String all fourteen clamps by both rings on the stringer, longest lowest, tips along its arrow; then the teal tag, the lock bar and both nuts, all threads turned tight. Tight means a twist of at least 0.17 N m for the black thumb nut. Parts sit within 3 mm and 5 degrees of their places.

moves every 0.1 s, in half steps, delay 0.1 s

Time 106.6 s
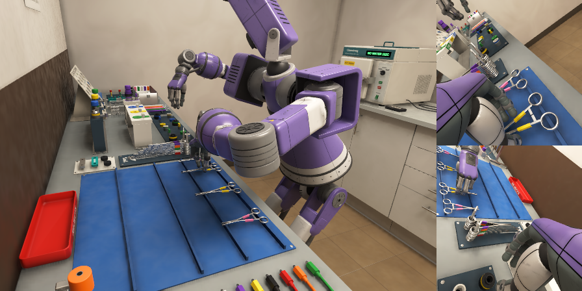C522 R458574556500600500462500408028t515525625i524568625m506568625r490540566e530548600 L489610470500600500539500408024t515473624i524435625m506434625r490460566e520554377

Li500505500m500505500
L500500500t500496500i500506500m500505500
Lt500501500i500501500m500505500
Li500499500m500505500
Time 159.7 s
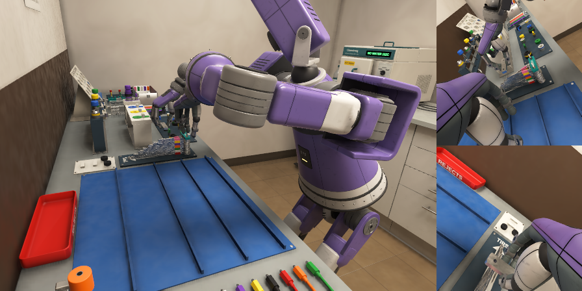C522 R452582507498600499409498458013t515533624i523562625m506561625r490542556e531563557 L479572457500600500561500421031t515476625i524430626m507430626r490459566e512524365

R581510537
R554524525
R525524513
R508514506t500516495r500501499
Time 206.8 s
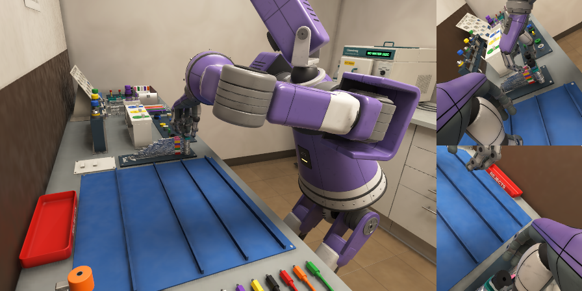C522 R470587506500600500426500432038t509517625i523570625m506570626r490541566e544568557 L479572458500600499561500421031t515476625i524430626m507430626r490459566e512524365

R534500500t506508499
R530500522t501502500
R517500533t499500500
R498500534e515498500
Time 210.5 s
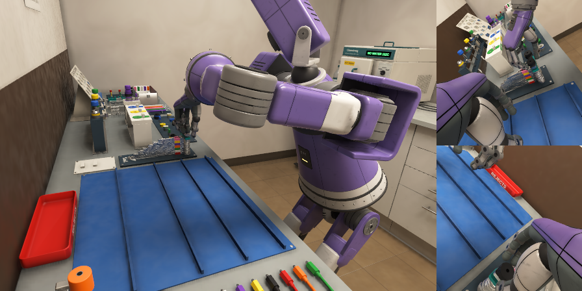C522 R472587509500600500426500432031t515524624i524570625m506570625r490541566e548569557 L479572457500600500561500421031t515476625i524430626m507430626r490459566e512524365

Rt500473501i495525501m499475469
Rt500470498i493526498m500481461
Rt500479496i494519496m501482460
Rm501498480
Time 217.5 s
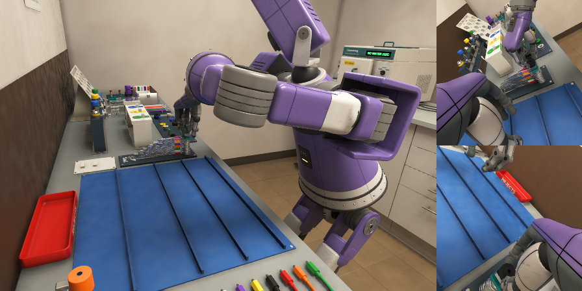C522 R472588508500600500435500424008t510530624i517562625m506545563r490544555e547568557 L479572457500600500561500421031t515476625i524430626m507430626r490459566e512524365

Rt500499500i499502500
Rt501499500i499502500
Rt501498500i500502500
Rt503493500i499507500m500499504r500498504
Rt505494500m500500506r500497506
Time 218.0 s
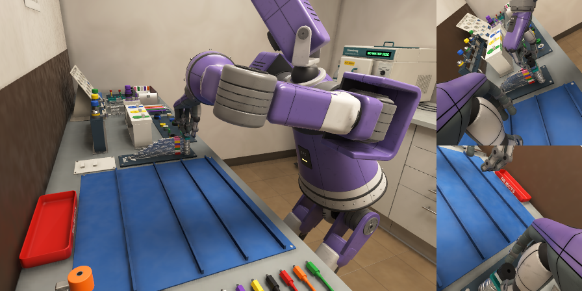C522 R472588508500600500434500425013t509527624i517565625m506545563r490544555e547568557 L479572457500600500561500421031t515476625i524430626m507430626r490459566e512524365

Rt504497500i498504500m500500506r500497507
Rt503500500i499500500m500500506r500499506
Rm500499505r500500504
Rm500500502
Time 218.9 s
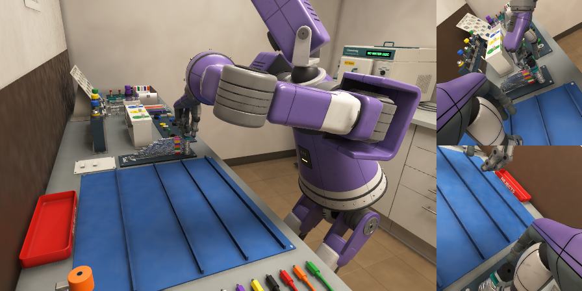C522 R472588508500600500434500425019t515523624i516571625m506543574r490540566e547568557 L479572457500600500561500421031t515476625i524430626m507430626r490459566e512524365

R497464509500486500500
R494480514500478500500
R491494519500472500500
R490500522500470500500
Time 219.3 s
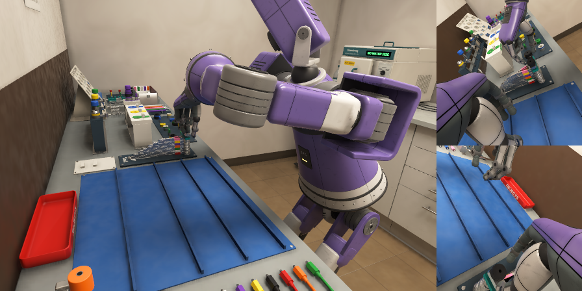C522 R471582511500600500443500418019t515523624i516571625m506543574r490540566e544566558 L479572457500600500561500421031t515476625i524430626m507430626r490459566e512524365

R492500521500468500500
R492500521502470499500
R492500521502470499500
R492500521500470500500
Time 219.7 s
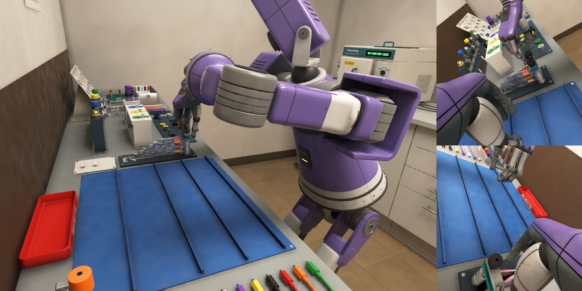C522 R469582515500600500463500407019t515523624i516571625m506543574r490540566e539564558 L479572457500600500561500421031t515476625i524430626m507430626r490459566e512524365

R492500521500468500500
R491502519500470500500
R492512515500476500500
R495530510502486499500
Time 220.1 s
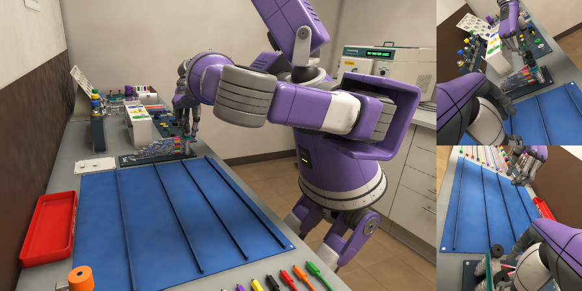C522 R467583520500600500485500401019t515523624i516571625m506543574r490540566e534561558 L479572457500600500561500421031t515476625i524430626m507430626r490459566e512524365

R499534504502476499500
R501520502500448500500
R500504500501426502500
R499500498501418502500
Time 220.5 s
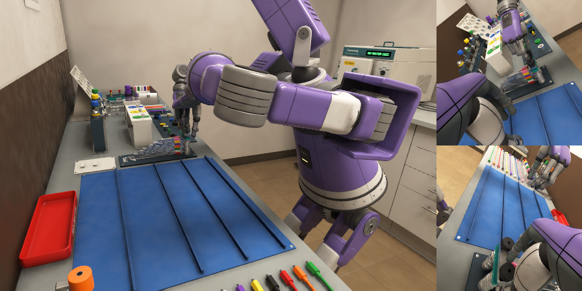C522 R467588521500600500512500401019t515523624i516571625m506543574r490540566e530559558 L479572457500600500561500421031t515476625i524430626m507430626r490459566e512524365

R500500500500436500500
R500498500499468498500
hold
R500500500
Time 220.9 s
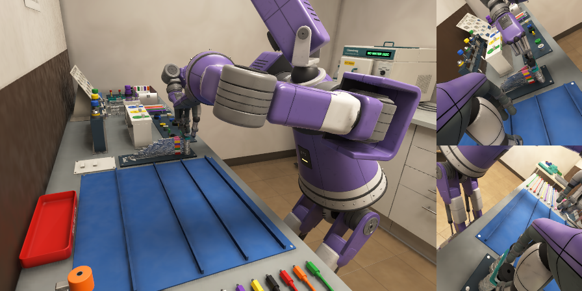C522 R467588520500600500547500412019t515523624i516571625m506543574r490540566e521552557 L479572457500600500561500421031t515476625i524430626m507430626r490459566e512524365

R500500500501500502500
hold
R500500500
Rt500504500i499496500
R497500499
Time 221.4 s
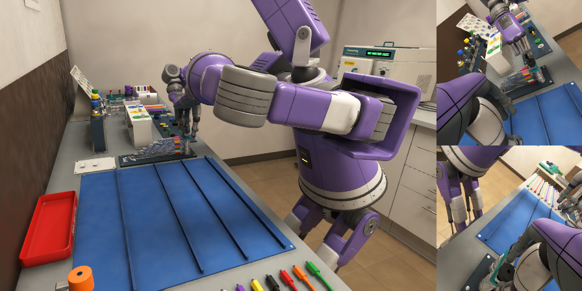C522 R467588521499600500548500412019t515523624i516570625m506543574r490540566e521552557 L479572457500600500561500421031t515476625i524430626m507430626r490459566e512524365

Ri500496500
Rt500503500i500496500
Rt500503500i500496500
Rt500503500i500496500
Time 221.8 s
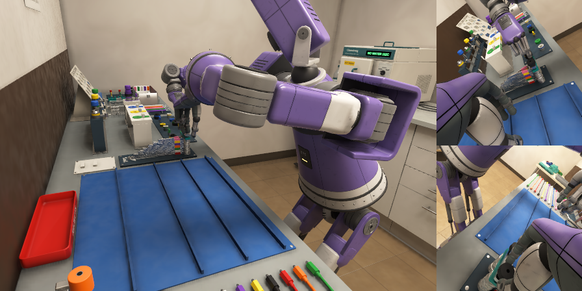C522 R467588520499600500547500412012t515527624i515566625m506543574r490540566e521552557 L479572457500600500561500421031t515476625i524430626m507430626r490459566e512524365

Rt500499500i500499500
Rt501514496i502485495m500500499r500500499
Rt503529489i505472488m500500497r500500497
Rt505538483i508464481
Ri507465481m500500497r500500497
Ri506464481m500500497r500500497
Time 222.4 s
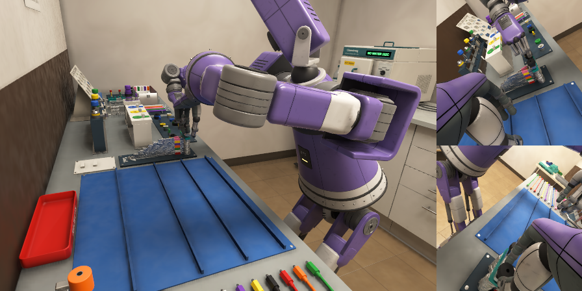C522 R467588520499600500547500412008t515530624i516563625m507544571r490540563e521552557 L479572457500600500561500421031t515476625i524430626m507430626r490459566e512524365

R500500500m500500497
Rm500500497r500500497
hold
R500500500500512500500i507464481m500500497r500501497
R500500500500536500500e525516505
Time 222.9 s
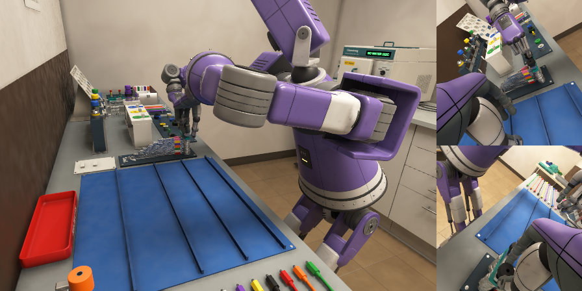C522 R467588520499600500547500412008t516530624i516563625m507544567r490540559e521552557 L479572457500600500561500421031t515476625i524430626m507430626r490459566e512524365

R500500500500554500500m500500497r500501498
R500500500500562500500
R498500501500562500500
R498500501500562500500t511537482m500501499r500501499
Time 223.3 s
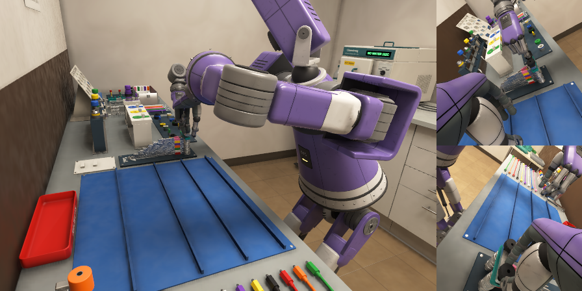C522 R467588520500600500516501401007t510530623i516562625m507544564r490542557e528557558 L479572457500600500561500421031t515476625i524430626m507430626r490459566e512524365

R496500501500560500500
R496500501500560500500
R496500501501560502500e546520498
R496500501501562502500t514537482
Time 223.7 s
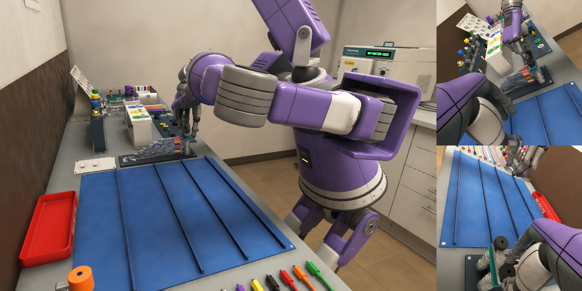C522 R467588520501600500473501404007t509531623i517562625m507545563r490543556e537564558 L479572457500600500561500421031t515476625i524430626m507430626r490459566e512524365

R497500503500562500500
R497500503500562500500t517537482i506466482
R497500503501552502500
R497500503501538502500
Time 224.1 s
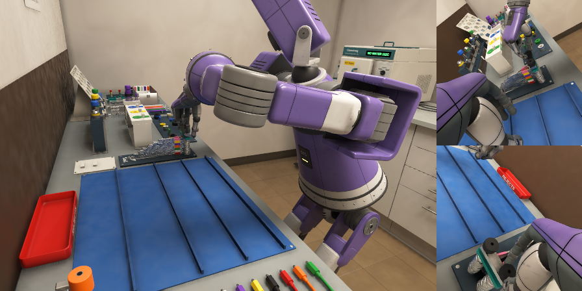C522 R467588520501600500435501424007t507531623i517561625m507545563r490543556e545568557 L479572457500600500561500421031t515476625i524430626m507430626r490459566e512524365

R497500503500528500500t519537482
R497500505500524500500
R500500500500496500500
Rt520538481
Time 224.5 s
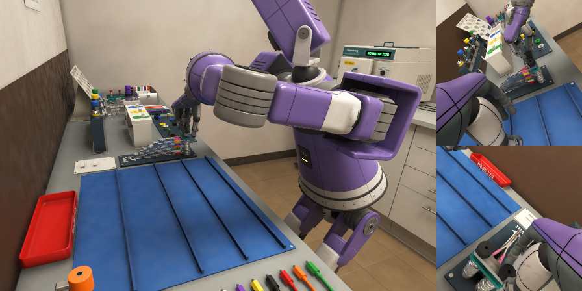C522 R467588520500600499420500440007t507531623i517561625m507545563r490543556e549569556 L479572457500600500561500421031t515476625i524430626m507430626r490459566e512524365

hold
hold
Rt520539480i506467483
Rt515529489i503476490
Rt505509498i501493498
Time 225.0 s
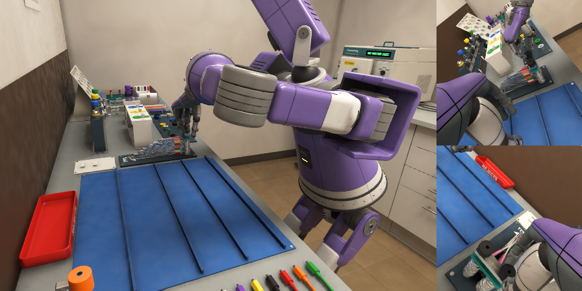C522 R467588520500600500424500435008t508530623i517561625m507545563r490543556e548569556 L479572457500600500561500421031t515476625i524430626m507430626r490459566e512524365

R500500500t500499500i499500500
Rt499498500i498501500
Rt500498500i499502500
Rt501498500i499502500
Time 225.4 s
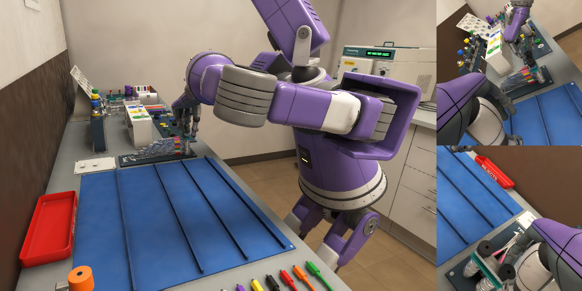C522 R467588520500600500424500435011t507528623i518563625m507545563r490543556e548569556 L479572457500600500561500421031t515476625i524430626m507430626r490459566e512524365

Rt503493500i499507500m500499502r500499502
Rt505494501i498508500m500499506r500499505
Rt505497501i498506500m500498507r500499505
Rt504500501i498501500m500500506r500499506
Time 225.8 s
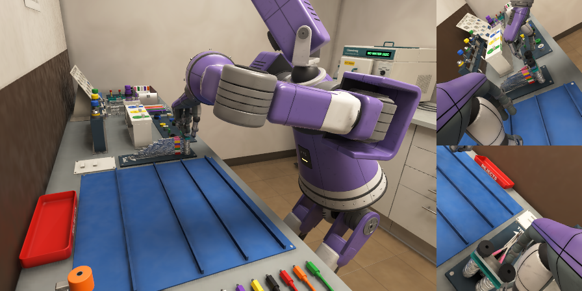C522 R467588520500600500423500436019t510522624i517569625m507544565r490542558e548569556 L479572457500600500561500421031t515476625i524430626m507430626r490459566e512524365

Rt503501500m499500505r500499505
Rt502501500i500499500r500499504
Rm500500502
Rm500501502r500500501
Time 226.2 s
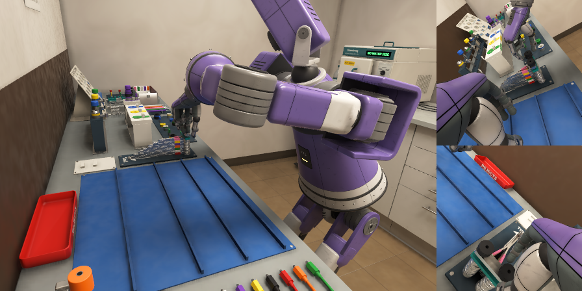C522 R467588520500600500423500436019t514523624i515571625m506543573r490540565e548569556 L479572457500600500561500421031t515476625i524430626m507430626r490459566e512524365

hold
R500496500t500496500i500503500
R500476500t501491500i500509500
R497456505t501488500i500511500
R495444523500498500500t500491500
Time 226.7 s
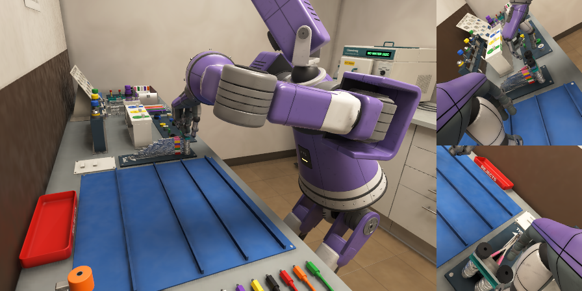C522 R467584520500600500423500436028t515517624i515577625m506544574r490540566e547569557 L479572457500600500561500421031t515476625i524430626m507430626r490459566e512524365

R490440541500496500500
R485442559500496500500
R483452566503496501500
R486462557503496501500
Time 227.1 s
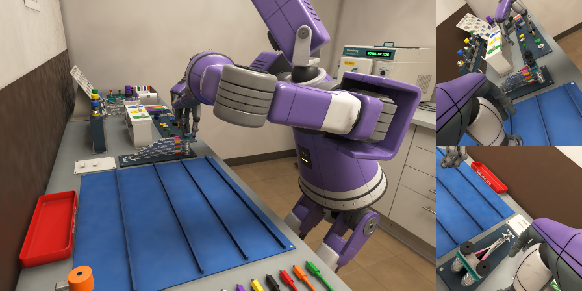C522 R464573529500600499425500434038t515510624i515582625m506544574r490540566e542565558 L479572457500600500561500421031t515476625i524430626m507430626r490459566e512524365

R491476538
R496488520500498500500
hold
hold
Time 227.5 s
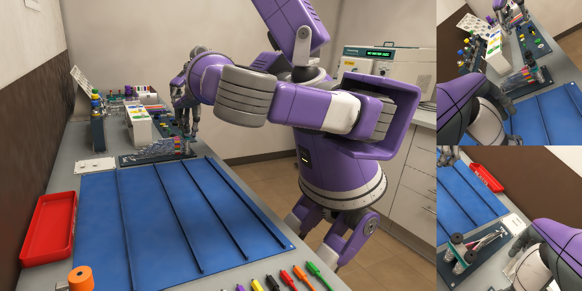C522 R463568537499600500426499432038t515510624i515583625m506544574r490540566e538562559 L479572457500600500561500421031t515476625i524430626m507430626r490459566e512524365

hold
hold
hold
hold
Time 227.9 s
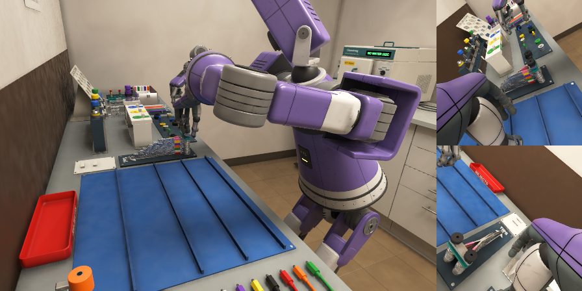C522 R463568536499600500426500432038t515510624i515583625m506544574r490540566e538562559 L479572457500600500561500421031t515476625i524430626m507430626r490459566e512524365

hold
hold
hold
hold
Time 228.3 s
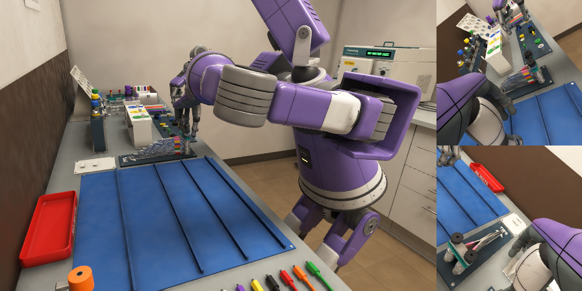C522 R463568536499600500426500432038t515510624i515583625m506544574r490540566e538562559 L479572457500600500561500421031t515476625i524430626m507430626r490459566e512524365

done
